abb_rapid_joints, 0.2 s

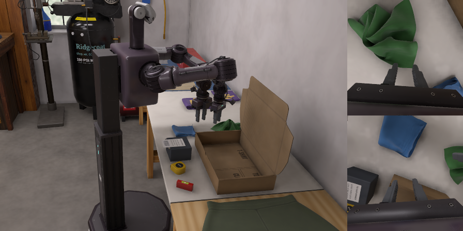R joints 109 37 -114 124 -72 6 71, 379 -126 142, 0 1 -100, 98 22 0, 34. L joints 91 -7 -116 54 -69 15 92, 550 -39 58, 1 0 -100, -88 -47 0, 34. Torso joints 738. Base. Camera -444 -1452 902, 40 81 -43, 90 -43 4
T_ROB_R: MoveAbsJ [109.0,37.3,-113.6,123.6,-71.7,5.9,71.4], vmax, fine, tool0;
T_ROB_R: g_MoveTo 34.3;
T_ROB_L: MoveAbsJ [90.7,-6.7,-115.5,54.1,-68.8,14.9,91.8], vmax, fine, tool0;
T_ROB_L: g_MoveTo 34.1;
Set_torso [738.4];
Set_base [0.0,0.0,0.0];

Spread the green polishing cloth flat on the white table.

T_ROB_L: MoveAbsJ [88.9,-8.5,-117.5,51.0,-67.1,15.5,87.7], vmax, fine, tool0;
Set_base [0.1,-0.1,0.0];
